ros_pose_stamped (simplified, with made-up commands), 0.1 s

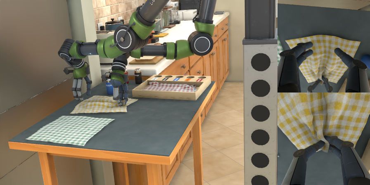R 476 7 17, 0 -2 -100, -4 -100 2, 0, tips 0 -5 142, 12 7 144, -12 8 145. L 660 5 47, 1 1 -100, -3 -100 -1, 57, tips 0 38 145, 12 -37 147, -12 -36 146. Base. Camera -188 1393 525, 37 -88 -29, -93 -36 -9
right_pose: {position: {x: 0.4758, y: 0.0066, z: 0.0166}, orientation: {x: 1.000, y: -0.019, z: 0.000, w: 0.009}}
right_gripper: {position: 0.0000}
right_thumb: {thumb_x: 0.0000, thumb_y: -0.0052, thumb_z: 0.1419}
right_index: {index_x: 0.0115, index_y: 0.0066, index_z: 0.1444}
right_middle: {middle_x: -0.0115, middle_y: 0.0077, middle_z: 0.1448}
left_pose: {position: {x: 0.6599, y: 0.0052, z: 0.0474}, orientation: {x: -1.000, y: 0.014, z: -0.004, w: 0.003}}
left_gripper: {position: 0.0572}
left_thumb: {thumb_x: 0.0000, thumb_y: 0.0377, thumb_z: 0.1452}
left_index: {index_x: 0.0115, index_y: -0.0367, index_z: 0.1466}
left_middle: {middle_x: -0.0115, middle_y: -0.0364, middle_z: 0.1463}
base: {forward: 0.0000, left: 0.0000, turn_left: 0.000}

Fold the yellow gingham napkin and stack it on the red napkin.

right_pose: {position: {x: 0.4758, y: 0.0068, z: 0.0236}, orientation: {x: 1.000, y: -0.019, z: -0.001, w: 0.001}}
right_thumb: {thumb_x: 0.0000, thumb_y: 0.0026, thumb_z: 0.1387}
right_index: {index_x: 0.0115, index_y: 0.0004, index_z: 0.1418}
right_middle: {middle_x: -0.0115, middle_y: -0.0001, middle_z: 0.1415}
left_pose: {position: {x: 0.6600, y: 0.0051, z: 0.0474}, orientation: {x: -1.000, y: 0.014, z: -0.004, w: 0.003}}
left_gripper: {position: 0.0574}
left_thumb: {thumb_x: 0.0000, thumb_y: 0.0380, thumb_z: 0.1452}
left_index: {index_x: 0.0115, index_y: -0.0366, index_z: 0.1467}
left_middle: {middle_x: -0.0115, middle_y: -0.0368, middle_z: 0.1463}
